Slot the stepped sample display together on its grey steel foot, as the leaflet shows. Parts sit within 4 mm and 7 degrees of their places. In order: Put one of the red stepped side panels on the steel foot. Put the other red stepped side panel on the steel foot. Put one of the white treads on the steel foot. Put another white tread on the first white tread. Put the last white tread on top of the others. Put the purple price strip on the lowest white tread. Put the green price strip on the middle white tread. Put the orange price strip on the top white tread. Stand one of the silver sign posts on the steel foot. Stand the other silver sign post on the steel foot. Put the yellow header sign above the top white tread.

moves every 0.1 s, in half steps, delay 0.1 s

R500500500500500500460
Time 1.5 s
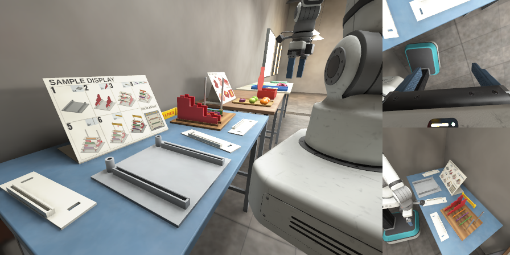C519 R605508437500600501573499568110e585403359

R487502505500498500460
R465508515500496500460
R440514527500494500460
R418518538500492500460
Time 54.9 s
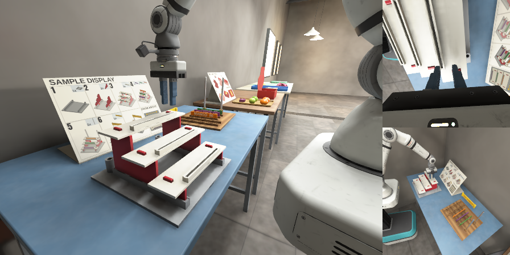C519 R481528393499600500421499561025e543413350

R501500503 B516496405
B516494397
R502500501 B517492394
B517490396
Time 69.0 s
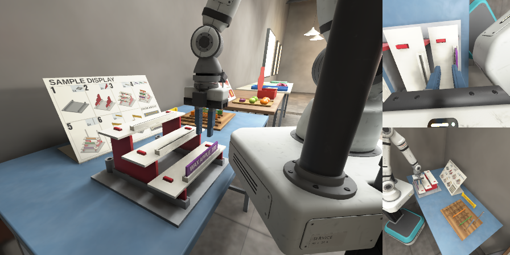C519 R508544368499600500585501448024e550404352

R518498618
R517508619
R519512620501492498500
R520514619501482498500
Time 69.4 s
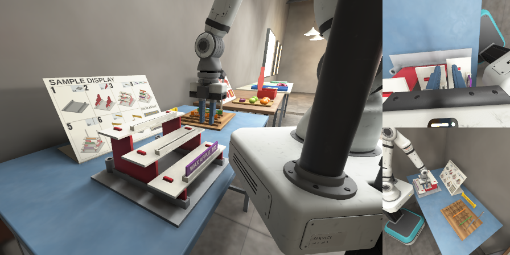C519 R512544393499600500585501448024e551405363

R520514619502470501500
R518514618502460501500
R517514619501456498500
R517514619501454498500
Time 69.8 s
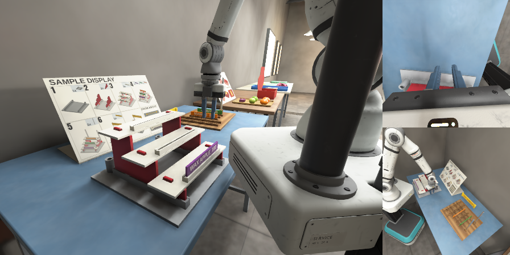C519 R515546415499600500594501466024e550410377

R519514620502452501500
R519514620502452501500
R520514619503454499500
R517514619503454499500
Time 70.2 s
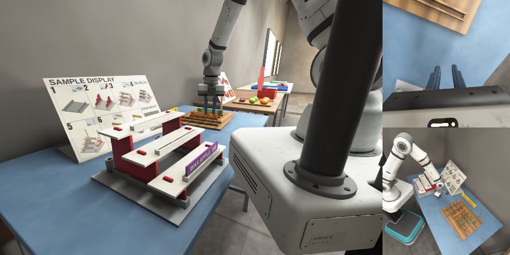C519 R520549444499600500600501504024e550417392

R517514619501454498500
R520514619500454500500
R518514618502454501500
R518514618502454501500
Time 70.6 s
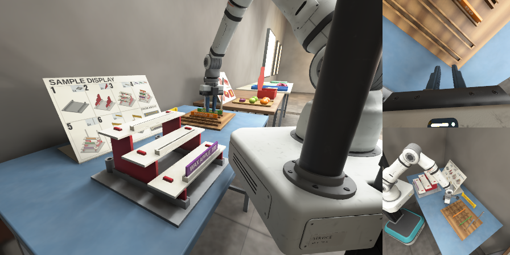C519 R524552469499600500593501537024e551427407

R518512618503454499500
R519512620503456499500
R518514618503456499500
R518514618500454500500
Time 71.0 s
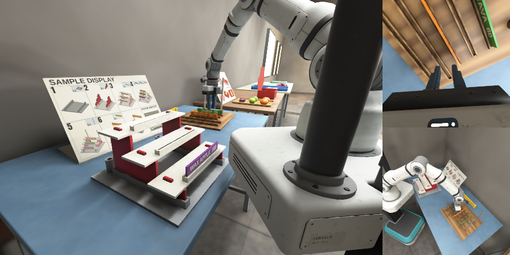C519 R527554492499600500578501562024e553441421

R516512616500454500500
R515512611502458501500
R513510588503466499500
R508508563503476499500
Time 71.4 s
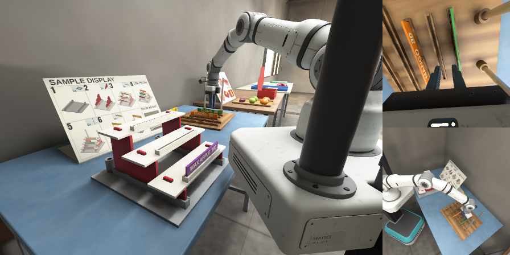C519 R531557519499600500551501586024e555464434

R504502534502488501500
R501500513502496501500
hold
hold
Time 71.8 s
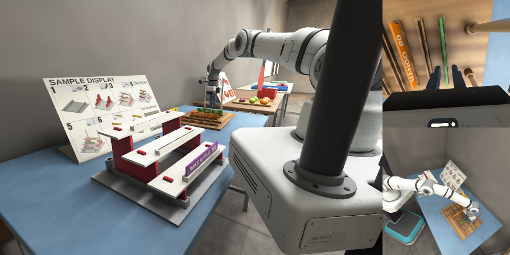C519 R532558525499600501543500590024e556477438

hold
hold
R499520497
R499542497500500500491
R498548499
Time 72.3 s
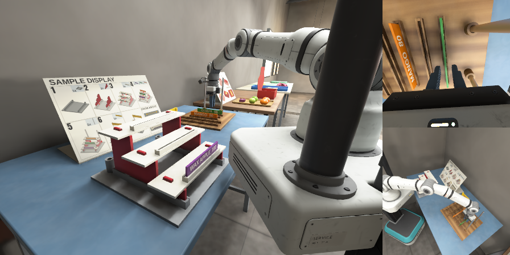C519 R532558525499600501544500590024e556477438

R498536499
R498520499
R500506500
hold
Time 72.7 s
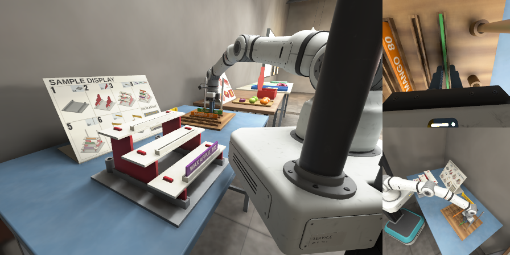C519 R532567525499600501544500590015e555481439

R501498498500500500485
hold
R500500500
hold
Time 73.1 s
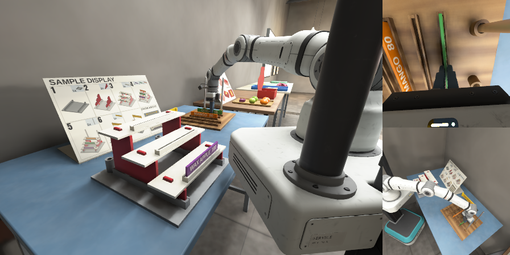C519 R532567525499600501544500590005e555481439

R500498500
R500488500
R500474500
R501458498
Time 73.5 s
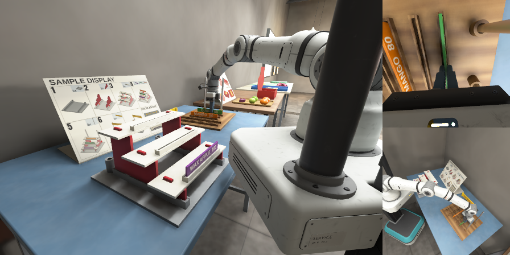C519 R532566525499600501543500590004e555481439

R501454498
R500468500
hold
hold
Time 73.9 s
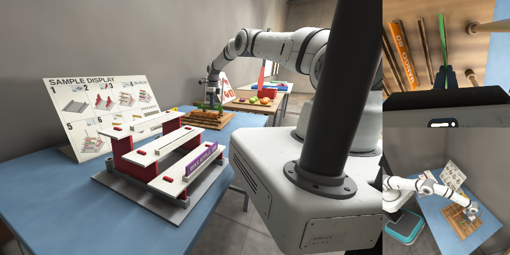C519 R532559525499600501543500590004e556476438

hold
R496492478
R489486452
R480478422
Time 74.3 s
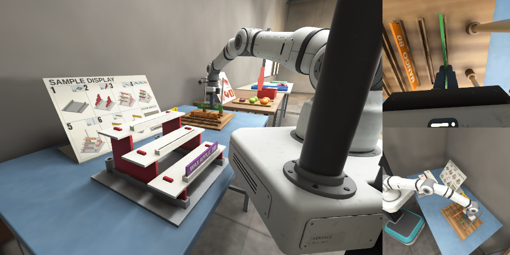C519 R531558524499600501544500590004e555474437

R475476404
R471474392500508500500
R471476387498518499500
R471478385497530501500
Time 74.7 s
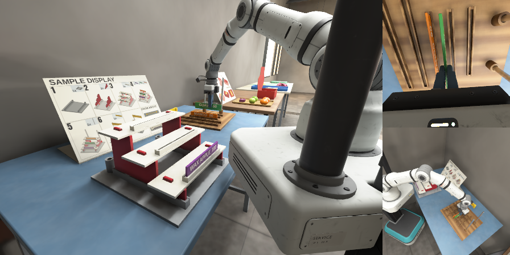C519 R526554505499600502546499589004e553450426

R471482385497540501500
R471482385498546499500
R470482386498550499500
R470480386497550501500
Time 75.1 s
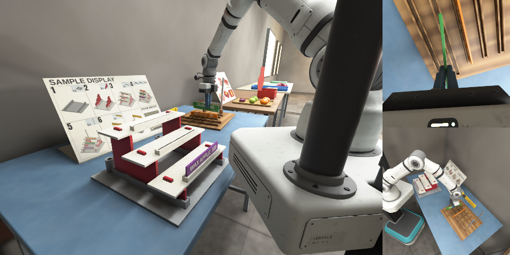C519 R520549480499600501568499573004e550433413

R471480387499550502500
R471480387500550500500
R469482388498550499500
R469482388497550501500
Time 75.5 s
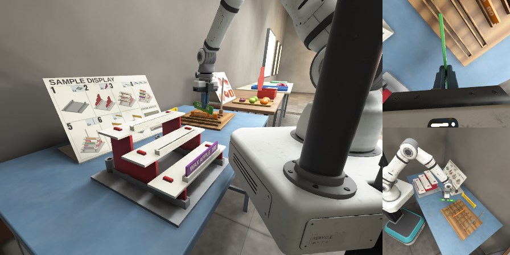C519 R514545456499600502590500543004e548422398

R470482389499550502500
R470480389500550500500
R469480388498550499500
R469482388497550501500
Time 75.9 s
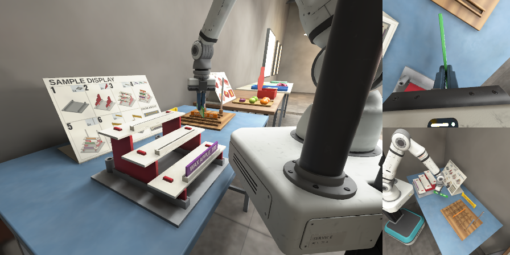C519 R508542432499600501600501508004e547413384

R470482389499550502500
R470484389499550502500
R469488388499548502500
R466492389498544499500
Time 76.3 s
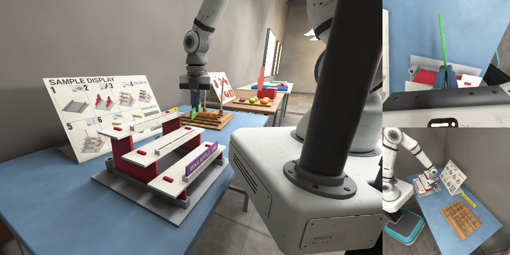C519 R502538410499600501597501475004e548408370

R469494388498536499500
R469494388499520502500
R469496388499506502500
R469504391
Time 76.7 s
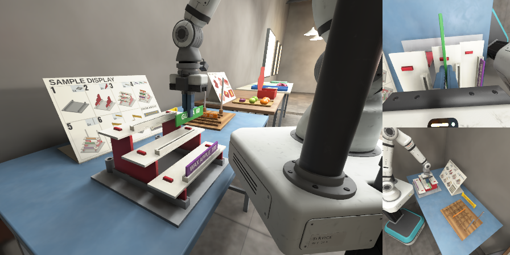C519 R495537383499600501585501448004e548405358

R469512398
R473512417
R482510440
R489506469
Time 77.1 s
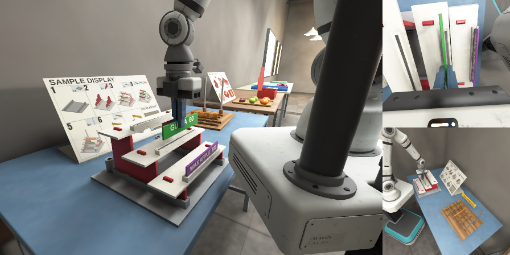C519 R489538362499600501585501448004e545405350

R495502489
hold
hold
R499502502503500499500
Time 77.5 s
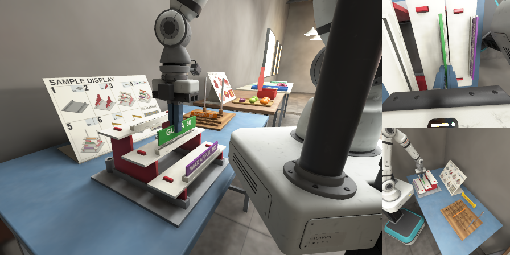C519 R488539357499600500585501448004e543406349

R501506503505500496500
R499510502505500496500
R499512502
R500510500
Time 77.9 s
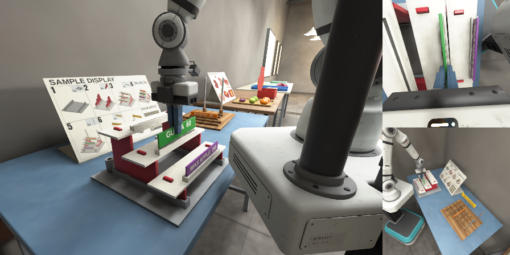C519 R488540358501600503585501448004e541407349

R499504497
R498502496
R497506498
R500510500
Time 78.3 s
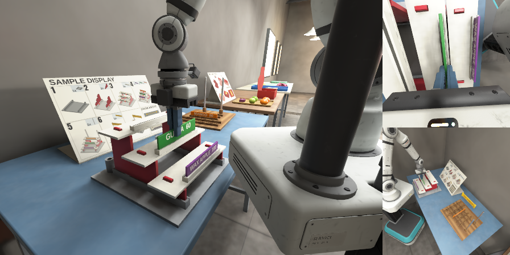C519 R488542357501600503585501448004e540407349

R500512500497500501500
R502510501496500502500
R501508503495500504500
hold
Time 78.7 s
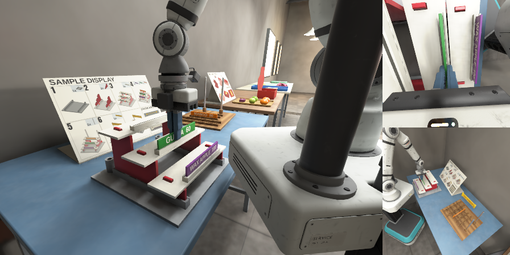C519 R488544357500600501585501448004e538408349

hold
hold
R500502500500500500510
hold
hold
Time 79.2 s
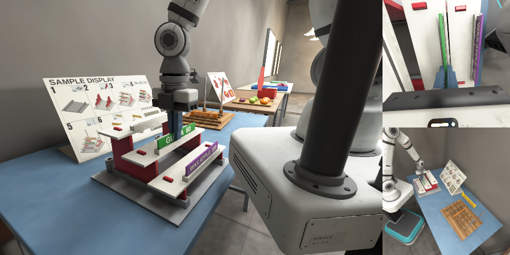C519 R488545358499600500585501448004e538408350

hold
hold
hold
R501476498
R502454504500500500510
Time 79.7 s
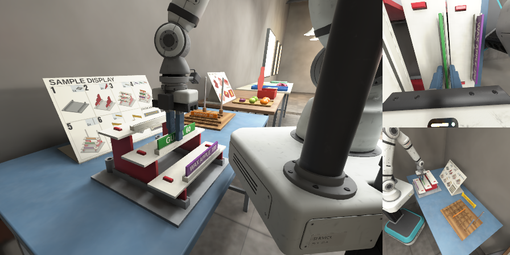C519 R488545358499600500585501448014e538408350

R509456530
R514474562
R519486591
R524488605
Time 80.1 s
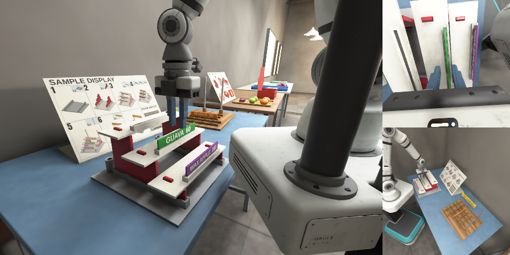C519 R489537362499600500585501448024e545405351

R527488611
R527490614
R527496614501498498500
R529500613501492498500
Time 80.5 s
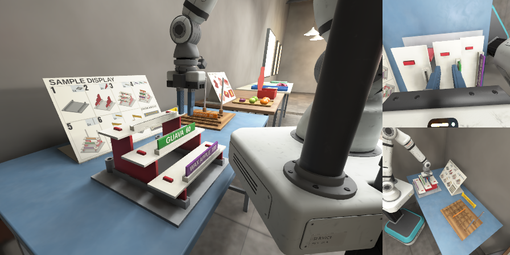C519 R495535387499600500585501448024e549405360

R526510613502474501500
R527520611502458501500
R527526611501448498500
R526528613501446498500
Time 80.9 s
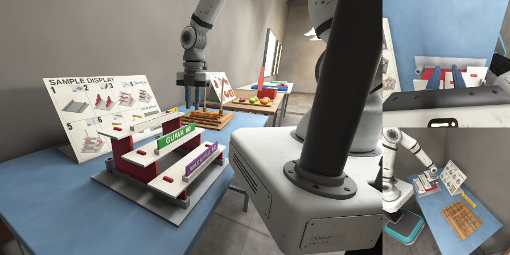C519 R500536411498600500593501463024e548408371

R526528613503446499500
R527526611502446501500
R525526610500446500500
R524528612501446498500
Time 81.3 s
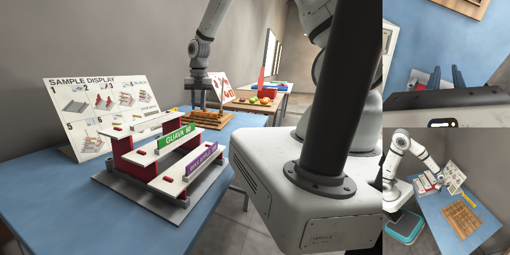C519 R506542435499600500600501502024e546415386

R525528610503448499500
R527526611502448501500
R527526611502446501500
R524528612503446499500
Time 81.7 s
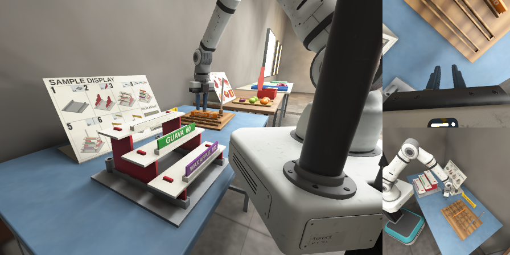C519 R510547456499600500594501535024e546425402

R525528610503448499500
R525526610500448500500
R525526608500448500500
R522524601502452501500
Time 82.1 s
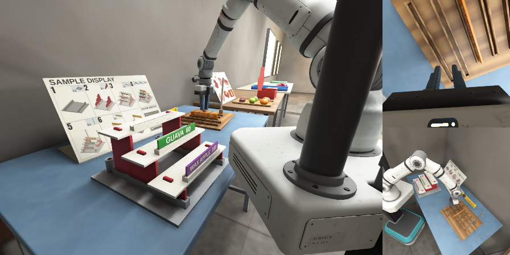C519 R516553480499600500573501568024e548439416

R518518581503460499500
R513514559503472499500
R506508530502484501500
hold
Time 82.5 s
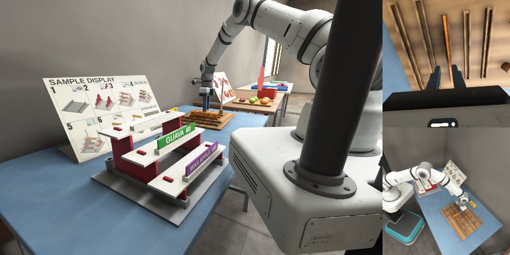C519 R520557501499600500545500589024e549452426

hold
hold
hold
hold
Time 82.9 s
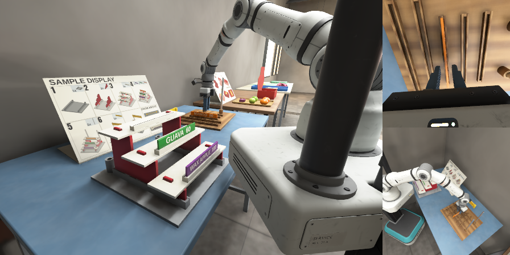C519 R521558503499600500543500590024e550453427

R498498499
hold
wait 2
R500520500
R500540500501500498491
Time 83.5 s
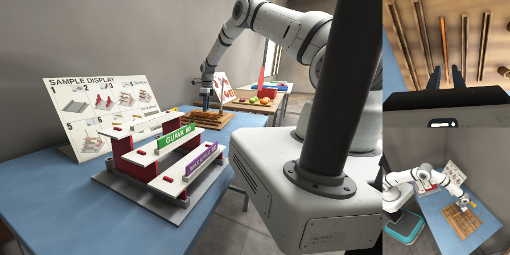C519 R521558503499600501543500590024e550453427

R500546500
R498538499
R498520499
hold
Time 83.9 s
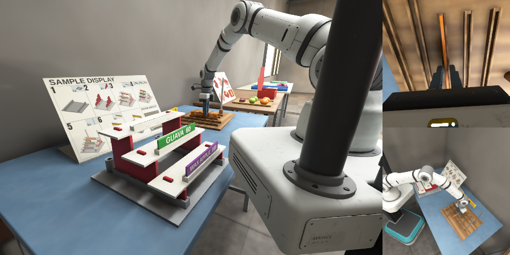C519 R520566503500600501543499590015e548458429

R500500500
R501500498500500500485
hold
R500498500
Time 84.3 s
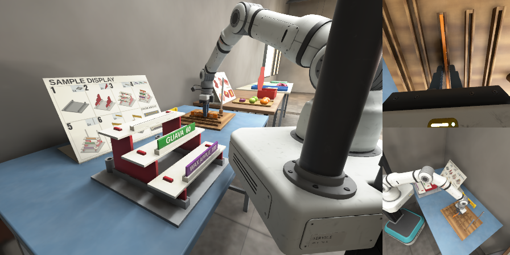C519 R520567502500600501543499590014e548458429

hold
R500496500
R500486500
R500474500
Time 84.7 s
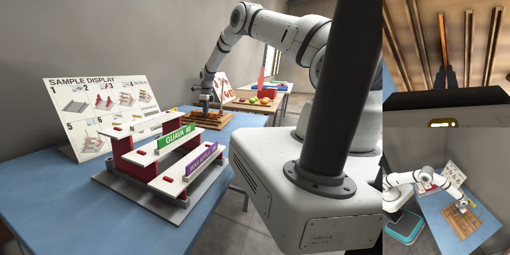C519 R520567503500600501543499590004e548458429

R501460498
R501456498
R500468500
hold
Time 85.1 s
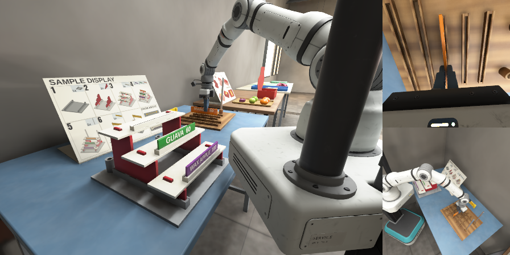C519 R520559502500600501543499590004e549454427

hold
R501500498
hold
R499498497500502500500
